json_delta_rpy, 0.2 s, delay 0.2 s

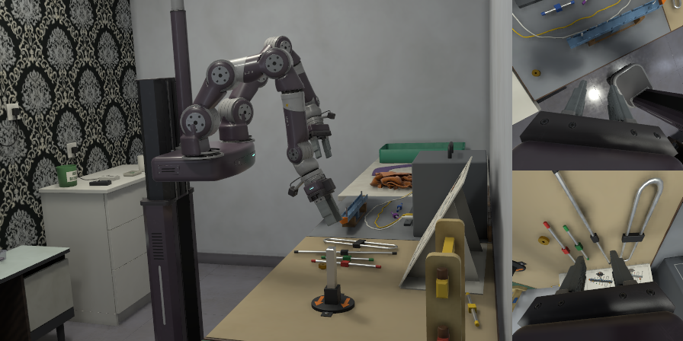R 460 -202 103, 44 -17 -88, 21 97 -8, 45. L 342 423 209, 25 -34 -91, -67 -73 9, 40. Base. Camera 701 -1926 535, -26 95 -16, 97 25 -6

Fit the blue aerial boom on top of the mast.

{"right": {"position": {"x": 1.6, "y": 26.2, "z": 0.3}, "rotation": {"roll": 0.2, "pitch": 0.7, "yaw": 9.2}}}
